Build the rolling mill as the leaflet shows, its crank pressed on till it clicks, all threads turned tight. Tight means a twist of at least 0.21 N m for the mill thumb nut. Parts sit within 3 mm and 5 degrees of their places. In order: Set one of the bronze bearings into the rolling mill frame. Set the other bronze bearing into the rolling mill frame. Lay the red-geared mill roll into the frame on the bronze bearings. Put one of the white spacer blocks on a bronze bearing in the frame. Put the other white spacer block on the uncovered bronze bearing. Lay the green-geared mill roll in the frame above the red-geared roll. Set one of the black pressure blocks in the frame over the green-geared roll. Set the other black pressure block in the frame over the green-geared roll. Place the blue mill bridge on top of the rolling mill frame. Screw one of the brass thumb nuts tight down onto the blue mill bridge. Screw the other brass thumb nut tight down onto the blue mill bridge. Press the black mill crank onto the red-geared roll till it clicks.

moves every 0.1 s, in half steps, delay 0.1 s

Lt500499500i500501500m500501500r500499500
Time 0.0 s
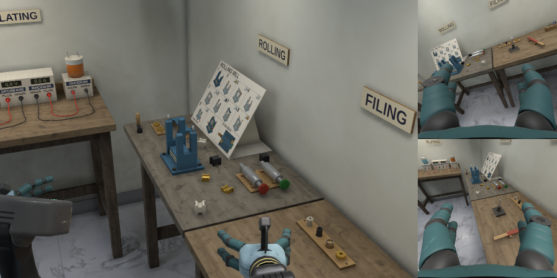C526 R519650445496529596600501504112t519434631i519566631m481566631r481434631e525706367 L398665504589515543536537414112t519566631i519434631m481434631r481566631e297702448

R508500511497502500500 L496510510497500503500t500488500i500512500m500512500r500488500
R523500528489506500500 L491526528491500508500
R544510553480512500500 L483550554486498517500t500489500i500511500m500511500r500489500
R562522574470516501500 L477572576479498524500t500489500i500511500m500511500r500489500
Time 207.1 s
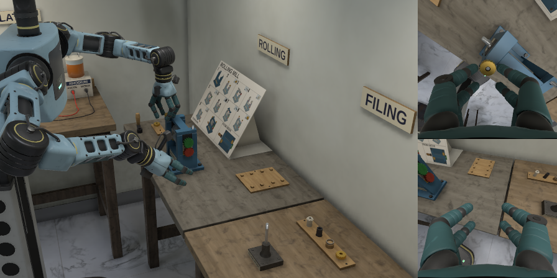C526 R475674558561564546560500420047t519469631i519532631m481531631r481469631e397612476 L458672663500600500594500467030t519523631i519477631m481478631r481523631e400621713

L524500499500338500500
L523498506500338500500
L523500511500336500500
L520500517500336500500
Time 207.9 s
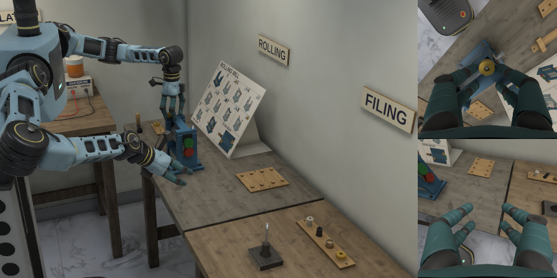C526 R475674558561564546560500420047t519469631i519532631m481531631r481469631e397612476 L464672667500600500515500599030t519523631i519477631m481478631r481523631e401625710

L491500525500346500500
L491500520500386500500
L493500510500432500500
hold
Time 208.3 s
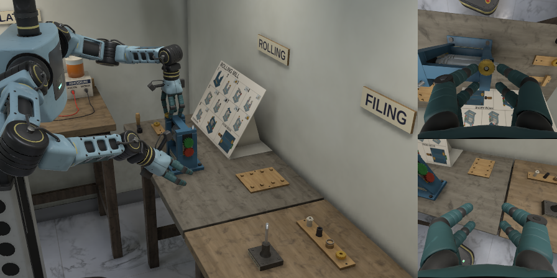C526 R475674558561564546560500420047t519469631i519532631m481531631r481469631e397612476 L463672670500600500450500586030t519523631i519477631m481478631r481523631e399627710

hold
hold
hold
L499500501t500494500i500505500m500504501r500495501
Lr500491501
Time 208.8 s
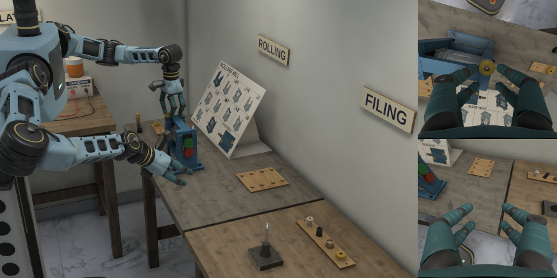C526 R475674558561564546560500420047t519469631i519532631m481531631r481469631e397612476 L463672670500600500446500584030t519523631i519477631m481478631r481523631e399627710

Lt500494500i500506500m500505500r500496500
L499500499500508500500t500499500i500500499m500506500r500494500
L500500494500536500500t500494498i500509497m500508497r500493497
L503502489500570500500t500484493i500524490m500522490r500478490
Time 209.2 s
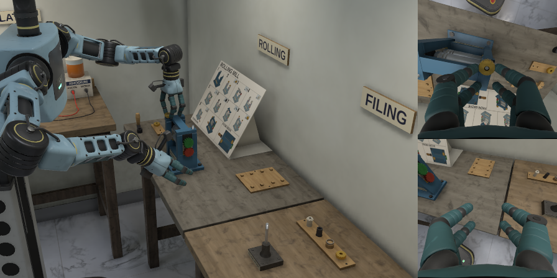C526 R475674558561564546560500420047t519469631i519532631m481531631r481469631e397612476 L463672670500600500448500585024t519519632i519479632m481483631r481516631e399627710

L504500484500598500500t500475488i500537481m500532481r500468481
L501500482500614500500t500473486i500539477m500530480r500470480
L500498480500618500500i500539477m500524484r500476484
L494498480501620499500
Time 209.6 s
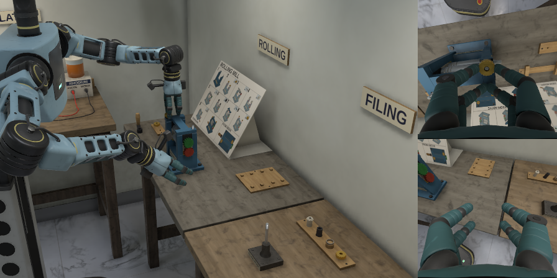C526 R475674558561564546560500420047t519469631i519532631m481531631r481469631e397612476 L464673668500600500495500600020t519517631i519481631m481495627r481505626e401626710

L492498480501620499500
L487498482500622500500
L486498483500622500500
L483498486500622500500
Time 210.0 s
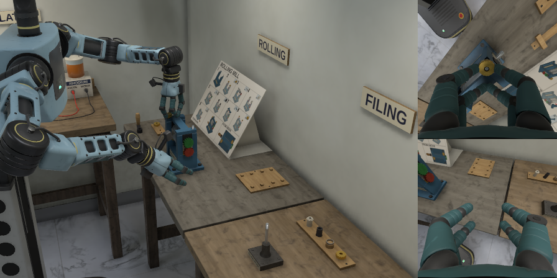C526 R475674558561564546560500420047t519469631i519532631m481531631r481469631e397612476 L464672665500600500556500583020t519517631i519481631m481495627r481505626e402624710

L480500489500620500500
L477498491500620500500
L477498494500620500500
L476498498500620500500
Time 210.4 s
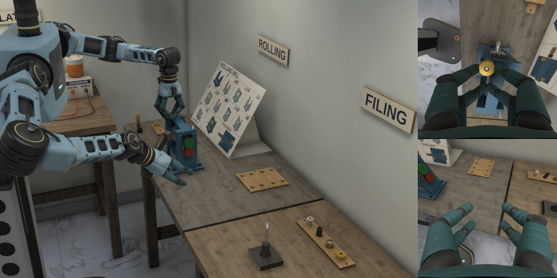C526 R475674558561564546560500420047t519469631i519532631m481531631r481469631e397612476 L461673663500600500595500532020t519517631i519481631m481495627r481505626e401623711

L476498501500620500500
L475500506500620500500
L477500508500622500500
L479498513500616500500
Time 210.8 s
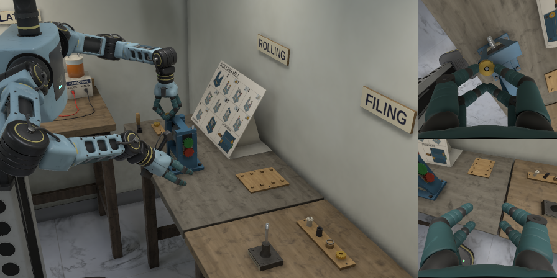C526 R475674558561564546560500420047t519469631i519532631m481531631r481469631e397612476 L458673662500600500595500468020t519517631i519481631m481495627r481505626e400621713

L483498511500584500500
L489498508500550500500
hold
hold
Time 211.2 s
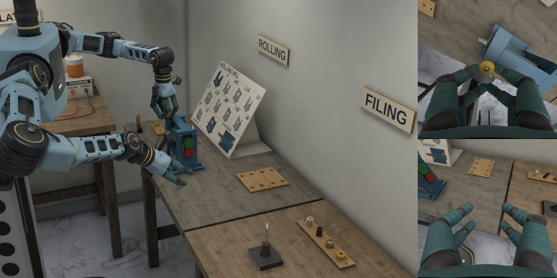C526 R475674558561564546560500420047t519469631i519532631m481531631r481469631e397612476 L456673663500600500572500430020t519517631i519481631m481495627r481505626e398620714

hold
hold
L493500510500526500500t500470484i500543471m500528479r500472479
L489500514500552500500t500467480i500547465m500532473r500468473
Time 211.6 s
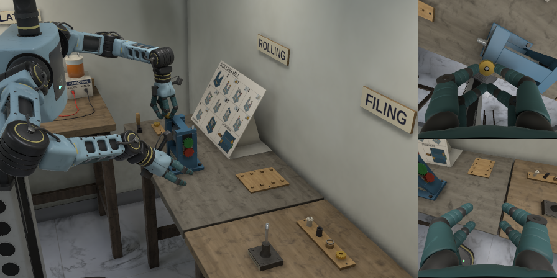C526 R475674558561564546560500420047t519469631i519532631m481531631r481469631e397612476 L456673663500600500570500428020t519517631i519481631m481495627r481505626e398620714

L487498518500576500500t499466479i500548463m500533472r500467472
L487498521500586500500
L490498521500590500500e490480513
L491500523500592500500e491480511
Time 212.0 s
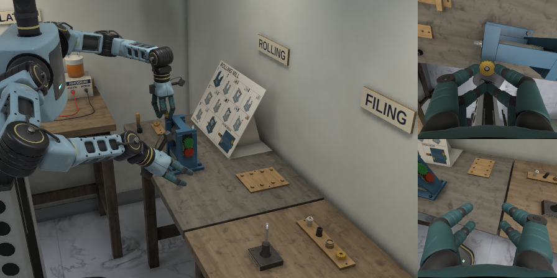C526 R475674558561564546560500420047t519469631i519532631m481531631r481469631e397612476 L455673665500600500537500407020t518517631i519482631m481495627r481504626e397618716

L493498521500592500500e493482510
L496498521500588500500e493490507
L497500517500564500500
hold
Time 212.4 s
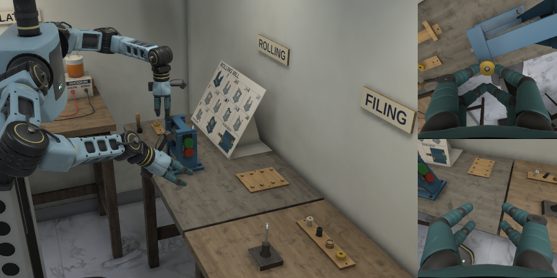C526 R475674558561564546560500420047t519469631i519532631m481531631r481469631e397612476 L455673667500600500489500401020t518517631i519482631m481495627r481504626e396616717

hold
hold
L496498507
hold
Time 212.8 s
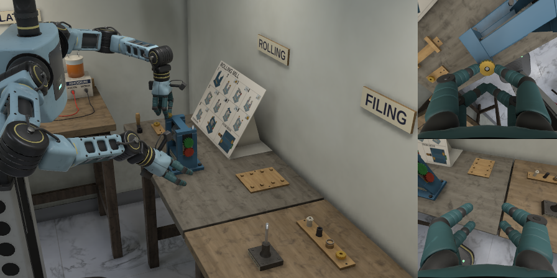C526 R475674558561564546560500420047t519469631i519532631m481531631r481469631e397612476 L455673668500600500478500402020t518517631i519482631m481495627r481504626e396616717

hold
L497498514501526499500
L499498518501554499500
L501498521501578499500
L503498523500586500500
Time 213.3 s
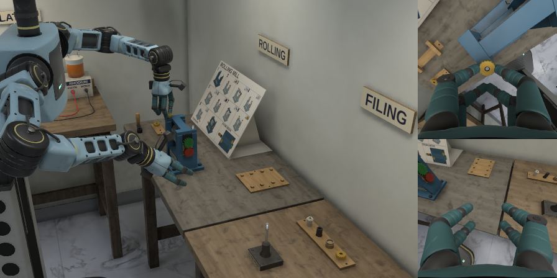C526 R475674558561564546560500420047t519469631i519532631m481531631r481469631e397612476 L455673669500600500463500407020t518517631i519482631m481495627r481504626e395615717

L506498523500590500500
L507498521500590500500
L508498520500592500500
L508498517500588500500
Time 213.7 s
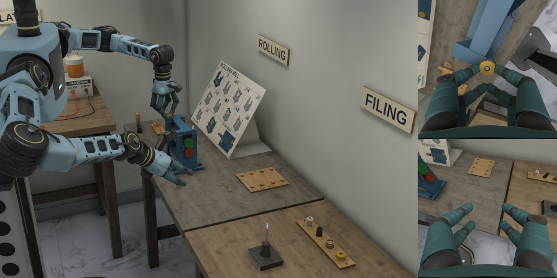C526 R475674557561564546560500420047t519469631i519532631m481531631r481469631e397612476 L456673671500600500424500435020t518517631i519481631m481495627r481504626e395615718

L507498513500564500500
L503498511
L500498508501516499500
hold
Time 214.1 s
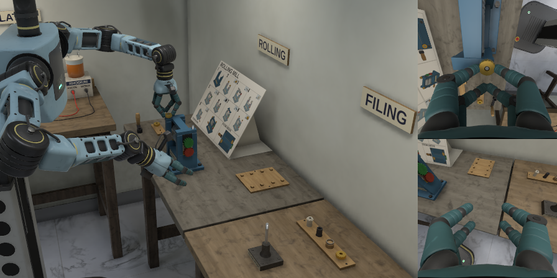C526 R475674558561564546560500420047t519469631i519532631m481531631r481469631e397612476 L457673672500600500407500464020t518517631i519481631m481495627r481504626e396614717

hold
L497498508
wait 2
Lt500481492i499529486m500519488r500481488
L497496508497490500500t500499500i500499500m500501500r500501500
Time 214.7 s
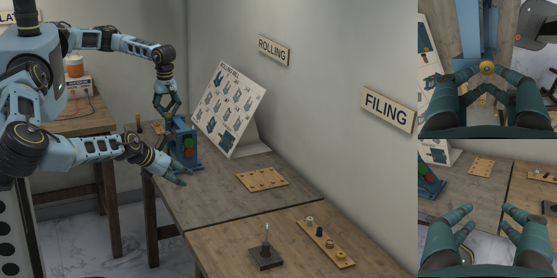C526 R475674558561564546560500420047t519469631i519532631m481531631r481469631e397612476 L458673672500600500406500466020t518517631i519481631m481495627r481504626e396614717

L493496507497458500500t500502500i500498500m500498500r500502500
L487498504497418500500t500504500i500496500m500496500r500504500
L484498496500388500500t500506499i500494499m500489501r500511501
L483500489500372500500t500506500i500495500m500487503r500513503
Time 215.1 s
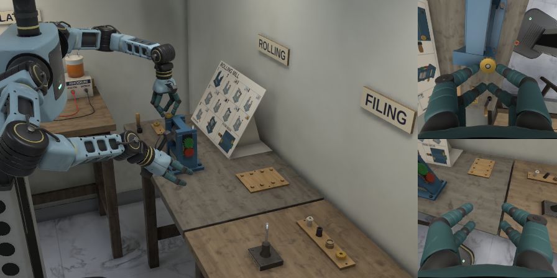C526 R475674558561564546560500420047t519469631i519532631m481531631r481469631e397612476 L456672672500600499422500438029t518522631i519477631m481490627r481509627e394615718

L487498482500368500500t500506500i500498500m500487503r500513503
L490500479500366500500t500502500r500510502
L493500479499366501500t500499500i500501500m500494502r500506502
L496500479500372500500r500504501
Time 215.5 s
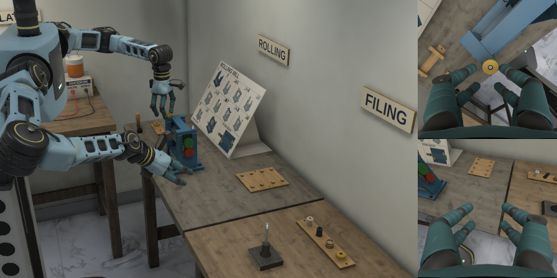C526 R475674558561564546560500420047t519469631i519532631m481531631r481469631e397612476 L455672669500600500481500402036t518527631i519475631m481478630r481522630e395616717

L499498484500404500500t500498500
hold
Lt500498500
hold
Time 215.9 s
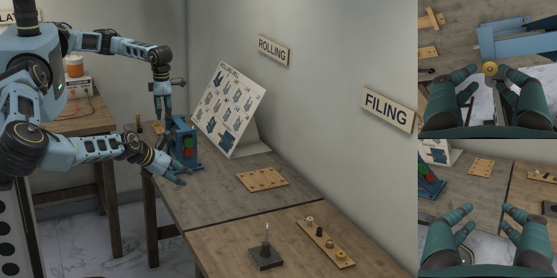C526 R475674558561564546560500420047t519469631i519532631m481531631r481469631e397612476 L455672667500600500522500403034t518525631i519475631m481476631r481524631e396618716

hold
hold
L497500500i500506500m500505500r500495500
L497502497t501500500i500511500r500490500
Lt500501500m500505500
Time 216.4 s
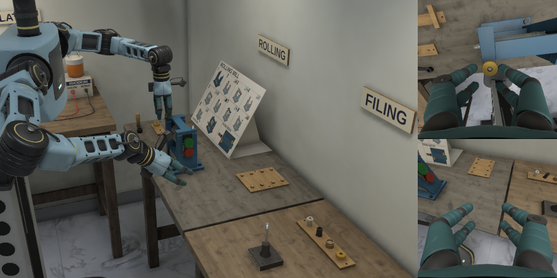C526 R475674558561564546560500420047t519469631i519532631m481531631r481469631e397612476 L455672667500600500523500403030t519525631i519479631m481479631r481520631e396618716

L497500497501502501500t500501500i500505500m500506500r500496500
L497500500500514500500i500499500m500505500r500497500
L497498503500528500500t500499500i500502499m500501499r500499500
L497500503500540500500t500486496i500522491m500519492r500481492
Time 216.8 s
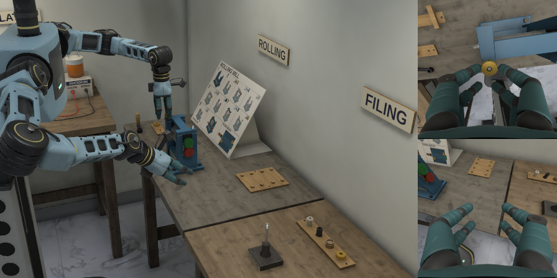C526 R475674558561564546560500420047t519469631i519532631m481531631r481469631e397612476 L455673667500600500518500402028t519526631i519482631m481484631r481515631e396618716

L497498506500546500500t500473488i500539476m500535477r500464477
L499498507500546500500t500466481i500548461m500543465r500458464
L499498507500548500500t500469483m500534471r500467471e500488503
L499498507500548500500t500468483i500548461m500534471r500466471
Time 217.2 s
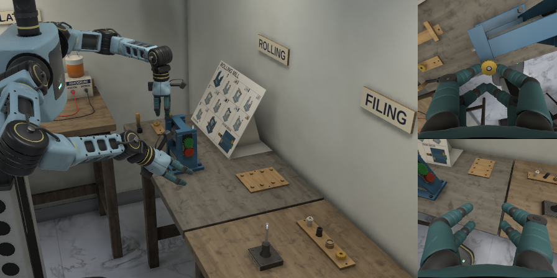C526 R475674558561564546560500420047t519469631i519532631m481531631r481469631e397612476 L455673668500600500494500400020t519520629i519484631m481494626r481504626e396617717

L499498507500548500500
L499498507499548499500
L500498506499548499500
L500498506500548500500
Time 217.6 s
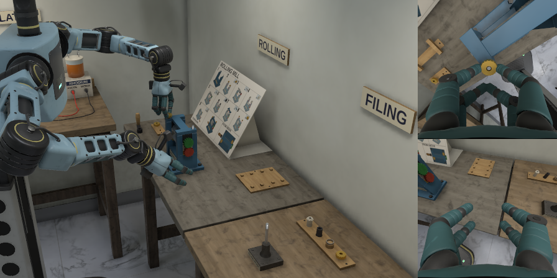C526 R475674558561564546560500420047t519469631i519532631m481531631r481469631e397612476 L455673669500600500468500405020t519520629i519484631m481494627r481503626e395616717

L500498506500548500500
L500498506500548500500
L500498506499548501500
L500498506499548501500
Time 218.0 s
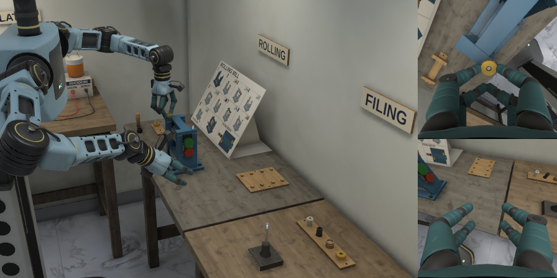C526 R475674558561564546560500420047t519469631i519532631m481531631r481469631e397612476 L456673670500600500445500416020t519520629i519484631m481494627r481503626e395615717

L501498504499548501500
L501498504500548500500
L501498504499550499500
L501498504499550499500
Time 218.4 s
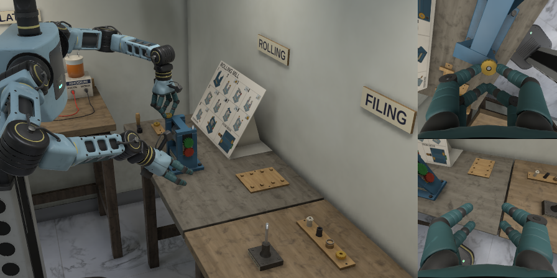C526 R475674558561564546560500420047t519469631i519532631m481531631r481469631e397612476 L456673671500600500426500433020t520520629i519484631m481494627r481503626e395615717

L501498504500550500500
L501498504500548500500
L503498503499548501500t499469484i501548460
L503498503499548501500
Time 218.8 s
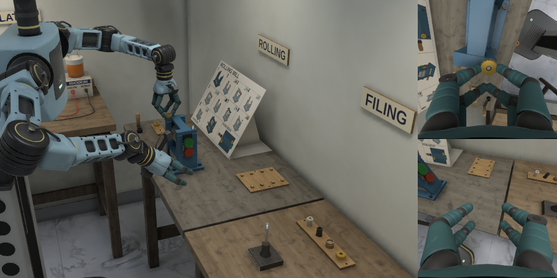C526 R475674558561564546560500420047t519469631i519532631m481531631r481469631e397612476 L458673672500600500411500454020t520520629i519484631m481494627r481503626e396615717

L501498501499546501500
L499498501500534500500
L497498500500522500500
hold
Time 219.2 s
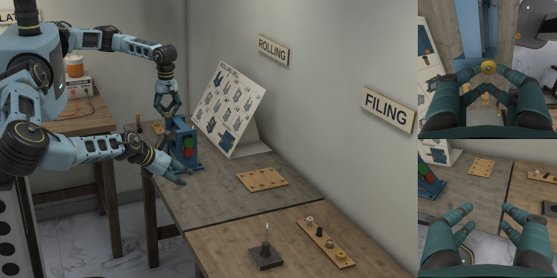C526 R475674558561564546560500420047t519469631i519532631m481531631r481469631e397612476 L458673672500600500404500472020t520520629i519484631m481494627r481503626e396614717

hold
hold
hold
L496496499499514501500
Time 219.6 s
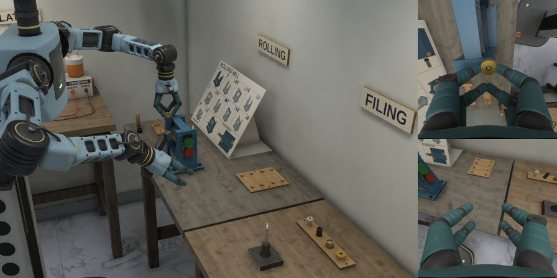C526 R475674558561564546560500420047t519469631i519532631m481531631r481469631e397612476 L459673672500600500404500474020t520520629i519484631m481494627r481503626e396614717

L496496499499528501500
L497496497499540501500
L499496499500546500500i501548459
L499496499500548500500i501548459
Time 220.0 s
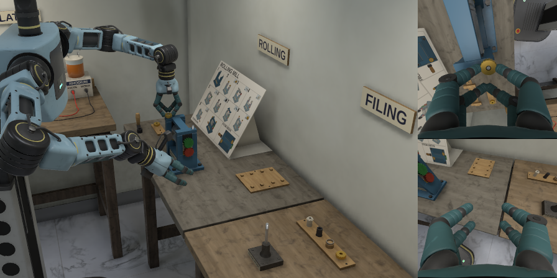C526 R475674558561564546560500420047t519469631i519532631m481531631r481469631e397612476 L459673672500600500401500489020t520520629i519484631m481494627r481503626e397614717

L499496499500548500500t499470485i501548459
L499496499499548501500i501548459
L500496497499548501500i501548459
L499496496499548501500i501548459
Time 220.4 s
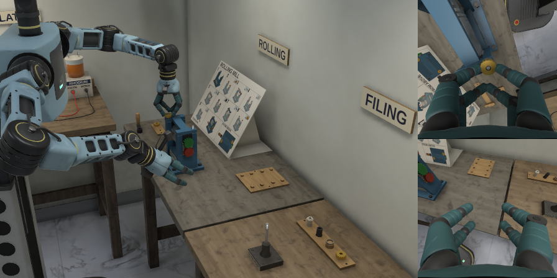C526 R475674558561564546560500420047t519469631i519532631m481531631r481469631e397611476 L461673672500600500401500514020t519520629i519484631m481494627r481503626e397614717

L499496496500548500500i502548459
L497496497500540500500i502548459
L494498500500494500500i502549459
Li502549459
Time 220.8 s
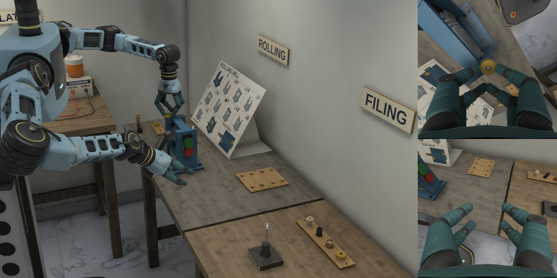C526 R475674558561564546560500420047t519469631i519532631m481531631r481469631e397611476 L461673672500600500405500532020t519520629i519484631m481494627r481503626e398614716

Li502548459
Li502548459
Li502548459
L494498500500502500500i502548459
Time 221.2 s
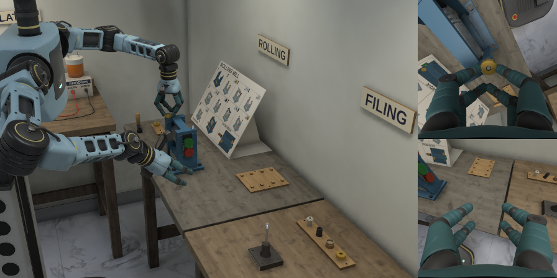C526 R475674558561564546560500420047t519469631i519532631m481531631r481469631e397612476 L461673672500600500403500523020t519520629i519484631m481494627r481503626e398614716

L496496499500516500500i502548459
L496496499501528501500i502548459
L494496497500528503500i502548458
L493496499i502548458
